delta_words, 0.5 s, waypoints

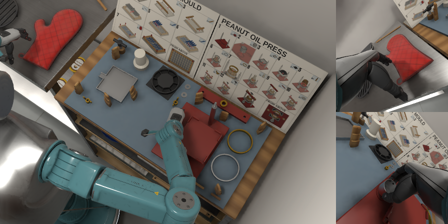R 16 1317 493, 0 100 3, 32 -3 95, 40, tips 15 18 124, 22 73 125, 4 73 125. L -585 1265 787, 0 100 0, -42 0 -91, 96, tips 15 12 123, 21 -106 124, 4 -106 125. Base. Camera 1387, -1 92 38, 100 1 0

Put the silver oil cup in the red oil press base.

R right 4 down 6 near 3 tipaway 0 close 15t501511498i500493499m500495499 L right 0t500500500m500500500 B500500500
